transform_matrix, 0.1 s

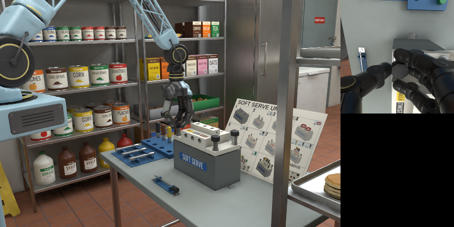R 665 -75 200, 0 0 -100, 98 -22 0, 24, tips 0 -20 175, 30 3 173, 0 27 178, -30 4 173. Base. Camera -204 -892 527, 69 68 -23, 70 -72 -3
matrix: 0.221 0.975 0.000 0.665 0.975 -0.221 0.005 -0.075 0.004 -0.001 -1.000 0.200; gripper: 0.024; thumb: 0.000 -0.020 0.175; index: 0.030 0.003 0.173; middle: 0.000 0.027 0.178; ring: -0.030 0.004 0.173
base: 0.000 0.000 0.000

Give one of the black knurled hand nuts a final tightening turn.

matrix: 0.591 0.807 0.001 0.671 0.806 -0.591 0.004 -0.074 0.004 -0.001 -1.000 0.201; gripper: 0.010; thumb: 0.000 0.006 0.163; middle: 0.000 0.008 0.172; ring: -0.030 0.003 0.173
